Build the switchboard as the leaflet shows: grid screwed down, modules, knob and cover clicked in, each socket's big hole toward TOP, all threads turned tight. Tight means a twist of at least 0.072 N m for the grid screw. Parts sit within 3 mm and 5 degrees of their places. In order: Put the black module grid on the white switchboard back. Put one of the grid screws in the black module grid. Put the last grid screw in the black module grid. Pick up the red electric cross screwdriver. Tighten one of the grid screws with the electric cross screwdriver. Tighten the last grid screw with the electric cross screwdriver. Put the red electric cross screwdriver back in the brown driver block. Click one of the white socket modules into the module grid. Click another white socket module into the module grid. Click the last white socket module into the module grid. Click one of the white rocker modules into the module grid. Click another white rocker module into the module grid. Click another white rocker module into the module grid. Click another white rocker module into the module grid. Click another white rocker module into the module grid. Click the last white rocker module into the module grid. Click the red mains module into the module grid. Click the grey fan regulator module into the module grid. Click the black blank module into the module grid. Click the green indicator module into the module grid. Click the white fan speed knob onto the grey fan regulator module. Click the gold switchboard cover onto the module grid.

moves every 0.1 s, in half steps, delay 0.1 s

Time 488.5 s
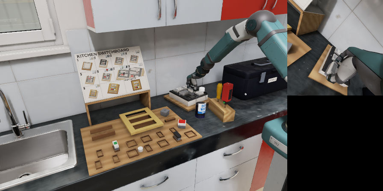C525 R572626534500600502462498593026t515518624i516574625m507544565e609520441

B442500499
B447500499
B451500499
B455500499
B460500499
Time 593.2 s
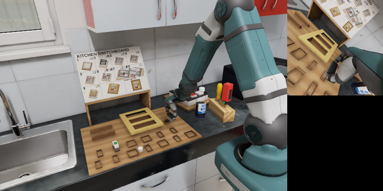C525 R524629465500600502458499591026t515518624i516574625m506544565e560504393

R440462583500496500500
R440462583502496501500
R444462581502496501500
R447464577
R452470566502498501500
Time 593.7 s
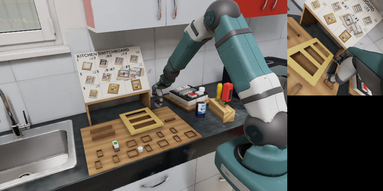C525 R509619486501600501455499589026t515518624i516574625m506544565e555510401

R464478550502498501500
R478486531
R491492513
Rt501507499i500494499m500500499
hold
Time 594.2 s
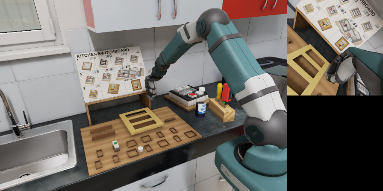C525 R501614498500600501454499589026t515518624i516574625m506544565e551515406

hold
hold
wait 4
R501500498
hold
hold
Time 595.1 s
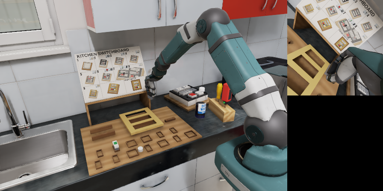C525 R501614498500600502454498589026t516518624i515574625m506544564e551515406

hold
B498500500
B492500500
B483500499
B473500498
B464500498
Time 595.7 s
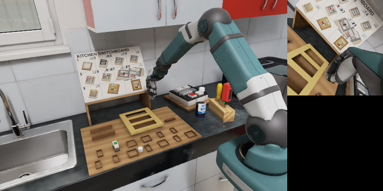C525 R504614499500600502454498589026t516518624i515574625m506544564e554515407

B455500498
R500500500 B448500497
B442500497
B437500496
B433500496
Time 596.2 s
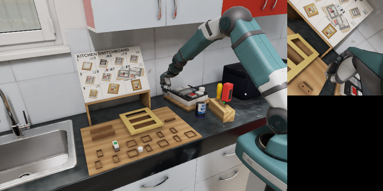C525 R527614511500600502455498589026t516518624i515574625m506544564e576515418

B430500496
B428500496
B428500496
B430500496
B432500496
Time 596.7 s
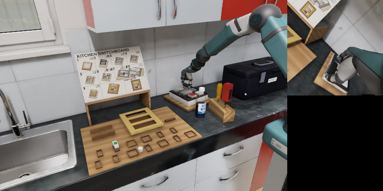C525 R562614528500600502456498590026t516518624i515574625m506544564e610515434

B435501496
B441500497
B447500499
B454500499
B462500497
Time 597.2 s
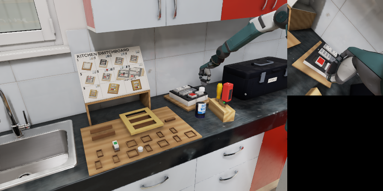C525 R593614542500600502457498590026t516518624i515574625m506544564e640515448

B471500498
B480500499
B490500500
hold
hold
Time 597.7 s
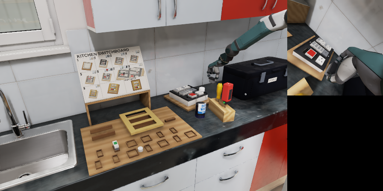C525 R607614548500600502458498591026t516518624i515574625m506544564e653515454

hold
hold
hold
hold
R487508508500498500500
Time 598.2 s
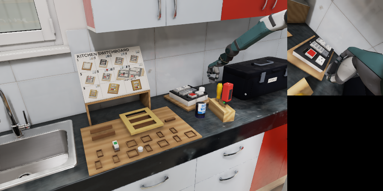C525 R607614548500600502458498591026t516518624i515574625m506544564e653515454

R472518520500496500500
R456530531500496500500
R444538537500494500500
R438540538500494500500
R441538538500494500500
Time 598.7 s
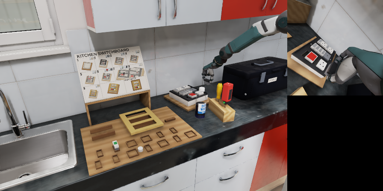C525 R598619554501600501455499589026t516518624i515574625m506544564e648523460

R454528529500496500500
R468520519500496500500
R483510511
hold
R500500500502500501500
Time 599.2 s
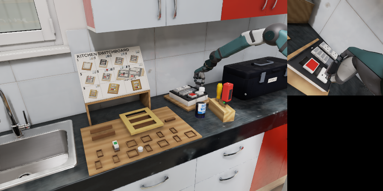C525 R588626561501600500451500587026t516518624i515574625m506544564e642535467

Rt499506499i501493499
hold
hold
hold
hold
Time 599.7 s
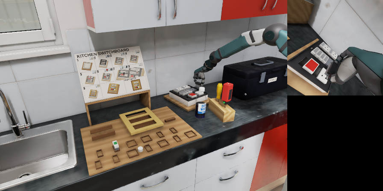C525 R588626561501600501451499587026t514518624i515574625m506544564e642535467

hold
R500498500
hold
Rt501507499
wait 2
R493512496
R487526491499500502500
R480538487
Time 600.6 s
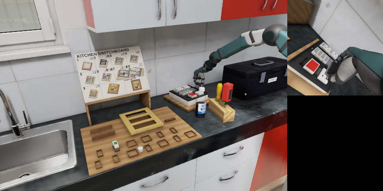C525 R587628560501600501451499587026t515518624i515574625m506544564e642535467

R478544486499500502500
R483542489499500502500
R492532494
R498524499
R500520500
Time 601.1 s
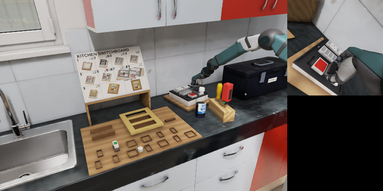C525 R583638558499600500451500587026t515518624i515574625m506544564e639540468

R500518500
R500516500
R500510500
hold
hold
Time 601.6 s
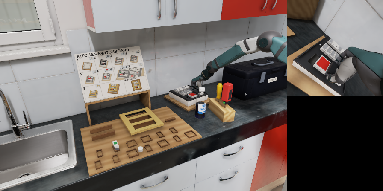C525 R583641558499600500451500587026t515518624i515574625m506544564e638543469

R503502499t502508499i501492499
Rt502514498i501486498
R502504501t502519497i502482496
R500504500m500501499
R500504500t502520496i502482496
R498504499
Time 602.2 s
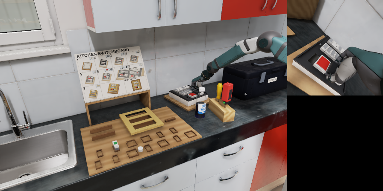C525 R583642558499600500451499587025t515519624i515573625m506545564e638543469

R497504498m500500499
R497504498
hold
R498506499
R500508500
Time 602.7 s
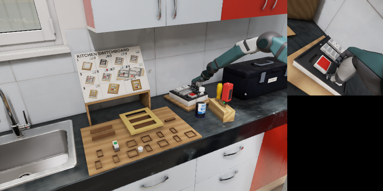C525 R583642558499600500451499587025t515519624i515573625m506545563e638543469

R502510501
R502514501
R500516500
R500512500
hold
